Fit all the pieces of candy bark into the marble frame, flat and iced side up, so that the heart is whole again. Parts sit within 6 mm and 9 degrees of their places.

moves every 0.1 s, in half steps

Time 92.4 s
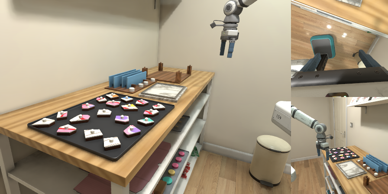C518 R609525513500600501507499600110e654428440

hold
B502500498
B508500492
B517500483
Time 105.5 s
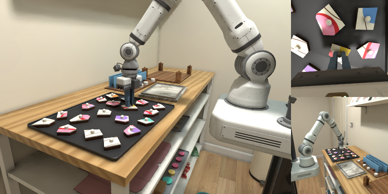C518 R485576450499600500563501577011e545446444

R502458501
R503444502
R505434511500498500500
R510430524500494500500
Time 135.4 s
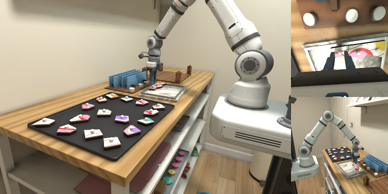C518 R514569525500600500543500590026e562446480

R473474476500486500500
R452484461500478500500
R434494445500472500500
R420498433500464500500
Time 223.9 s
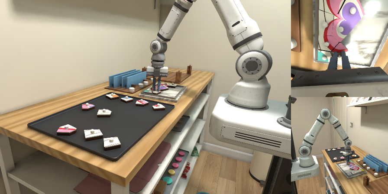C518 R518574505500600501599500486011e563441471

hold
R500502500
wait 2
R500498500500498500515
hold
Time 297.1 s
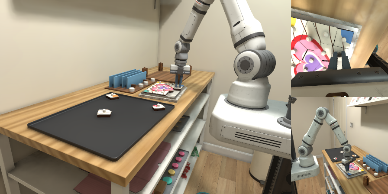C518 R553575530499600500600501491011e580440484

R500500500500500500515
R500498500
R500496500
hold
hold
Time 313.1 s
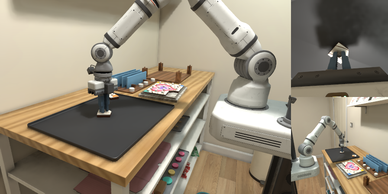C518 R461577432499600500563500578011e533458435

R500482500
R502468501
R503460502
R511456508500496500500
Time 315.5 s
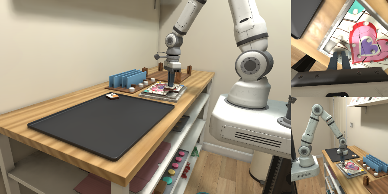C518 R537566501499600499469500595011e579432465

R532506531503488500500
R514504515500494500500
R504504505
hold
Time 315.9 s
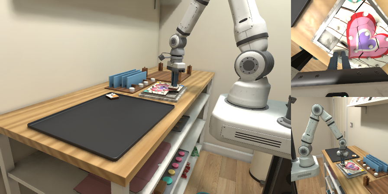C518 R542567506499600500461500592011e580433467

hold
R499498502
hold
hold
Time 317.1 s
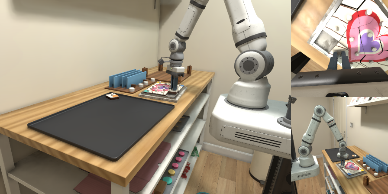C518 R542573506499600500461500592011e577435470

R502512501
R502508501
R502506501
R500504500
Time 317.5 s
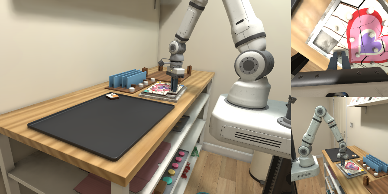C518 R542575507499600500461500592011e576436472

hold
R500502500
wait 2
R500500500500500500515
R500498500
hold
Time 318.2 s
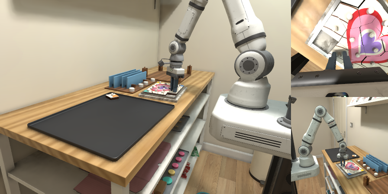C518 R542575507499600500461500592022e576436472

hold
R500498500
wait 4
R500494500
R500486500
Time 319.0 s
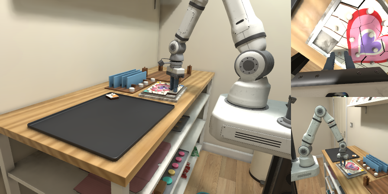C518 R542574507499600500461500592026e576436472

R498474499
R494468498
R481470496
R463474493500502500500
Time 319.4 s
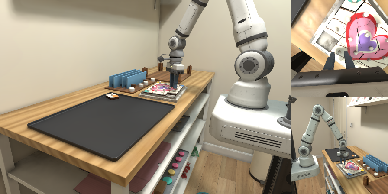C518 R541568506499600500461500592026e578434468

R439484486
R418492481500504500500
R400500478500504500500
R391500476500506500500
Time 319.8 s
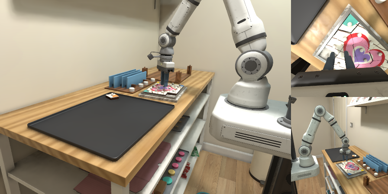C518 R528566503500600500463499593026e572435466

R388500474500506500500
R388500474500506500500
R388500474499506502500
R387500476499506502500
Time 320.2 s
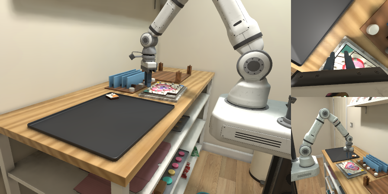C518 R503566497500600500468500595026e560441465

R388500474
R388500474500504500500
R390502475502506501500
R391502476500506503500
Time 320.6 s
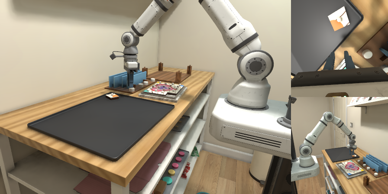C518 R483566493501600500470500596026e547449464

R400506478499506502500
R414506480
R439510486
R461508492500502503500
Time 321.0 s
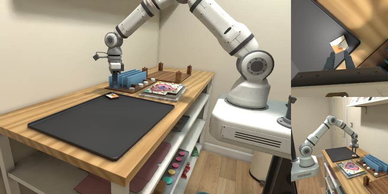C518 R463568488500600500474500596026e537458462

R482506497
R491504499
R498502499500500500500
hold
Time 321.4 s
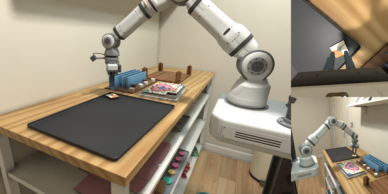C518 R460569487499600500475499597026e535460462

hold
hold
R500506500
R500514500
R502524501
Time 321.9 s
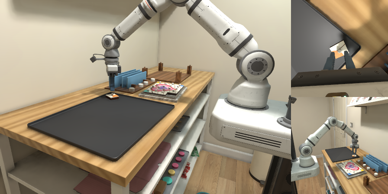C518 R460571487499600500475499597026e534460462

R502528501
R502528501
R500524500
R501518498
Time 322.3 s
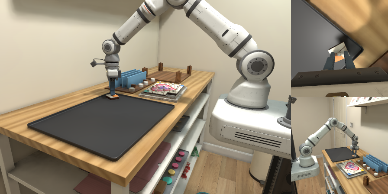C518 R460576488500600500475499597026e533463463

R501510498
R500504500
hold
hold
hold
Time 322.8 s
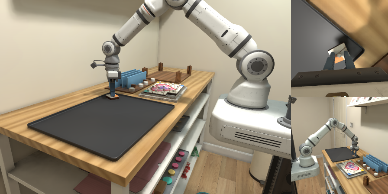C518 R461577487500600500475500597026e532463463

R500498500500500500474
hold
hold
hold
hold
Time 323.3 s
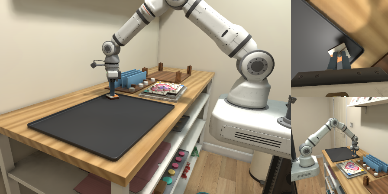C518 R460577488500600500475500597011e532463463

hold
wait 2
R501492498
R501482498
R500468500
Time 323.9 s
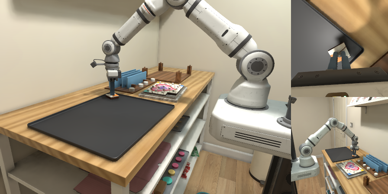C518 R461576487499600500475499597011e533463463

R503460500
R512458501500504500500
R526460501500510500500
R549472503500520500500
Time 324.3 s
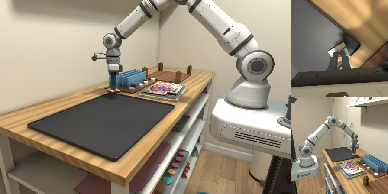C518 R463568488499600501477499597011e537458462

R571482507500526500500
R592492509498534499500
R602496509500538497500
R607500508501540498500
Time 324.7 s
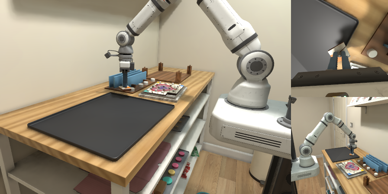C518 R480566489499600500500500600011e547448462

R609500509501540498500
R612498509500542500500
R609498509498542499500
R609498509498542499500
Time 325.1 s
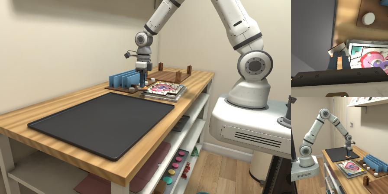C518 R502566491499600500528500596011e560440462

R609500509501542498500
R609500509501540498500
R606500507501540498500
R596502507498536499500
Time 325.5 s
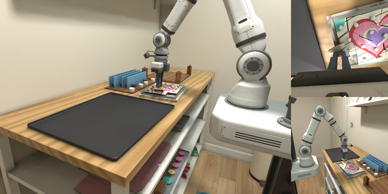C518 R523566493500600501554500584011e572434461

R584504506500532500500
R561506504500524500500
R539506504501514498500
R518504503501506498500
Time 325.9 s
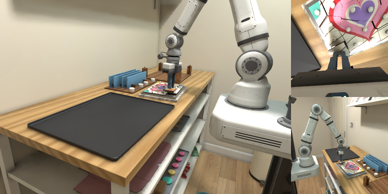C518 R537567494499600500568500573011e578432461

R507502500
hold
R500500500
hold
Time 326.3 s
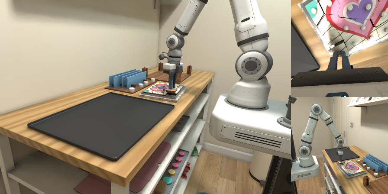C518 R538567494500600501569500573011e579432461

hold
hold
R500502500
R500506500500502500500
R500512500
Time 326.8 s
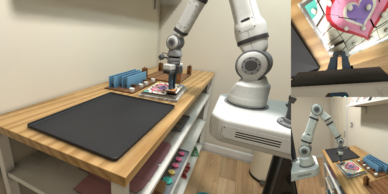C518 R538568495500600501569500572011e578432462

R500516500
R500518500
R500518500
R500518500
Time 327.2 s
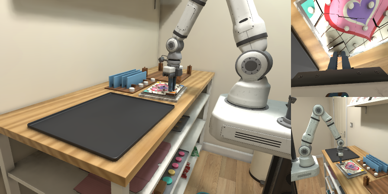C518 R538571495500600501569500572011e575433464

R500516500
R501512498
R500508500
R500506500
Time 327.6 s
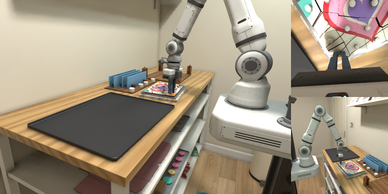C518 R538574494500600501569500572011e573435465

R500504500
R500502500
hold
hold
R500500500500500500515
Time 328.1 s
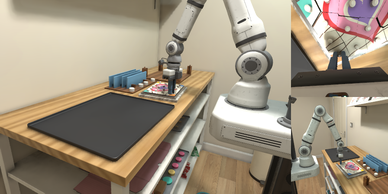C518 R538575495500600501569500572011e573435466

R500498500
hold
hold
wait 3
R500488500500500500529
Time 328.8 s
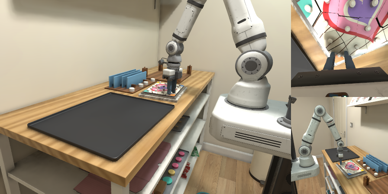C518 R537574495500600501569500572026e573435466

R500476500
R500458500
R502444501
R501428508
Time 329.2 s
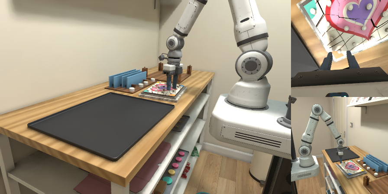C518 R537567495500600501569500572045e579432461

R504420518
R507412535
R510410551498500499500
R512412563
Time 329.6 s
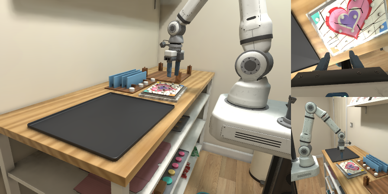C518 R539550501500600501569500572055e589428455

R512418565
R511428557500500500500
R509440546
R506458529
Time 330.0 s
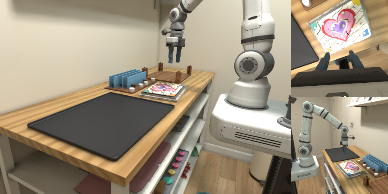C518 R541536512500600500569500572055e594427453

R501476516
R499490504
hold
hold
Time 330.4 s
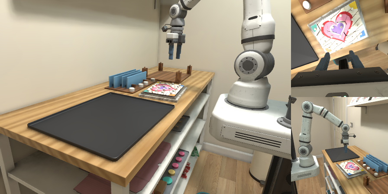C518 R541531514500600500569500572055e594427453

hold
R500500500
hold
hold
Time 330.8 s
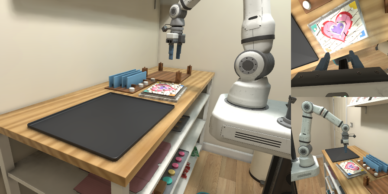C518 R541531514500600500569500572055e594427453

hold
hold
hold
hold
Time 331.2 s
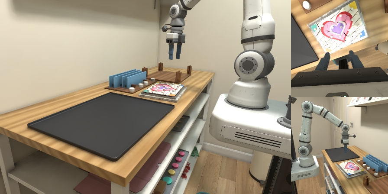C518 R541531514500600500569500572055e594427453

done
